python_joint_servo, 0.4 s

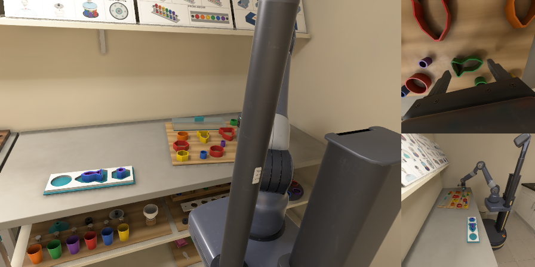R joints 29 43 82 0 54 -29, 483 -237 56, 1 0 -100, -2 -100 0, 89. Torso joints 514. Base. Camera -360 388 558, 82 -37 -44, -38 -92 7
arm.servo_j([0.513, 0.742, 1.440, 0.006, 0.951, -0.497])
arm.gripper.move(0.089)
torso.move(0.514)
base.move(0.000, 0.000, 0.000)

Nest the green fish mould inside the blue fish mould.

arm.servo_j([0.510, 0.742, 1.444, 0.006, 0.946, -0.494])
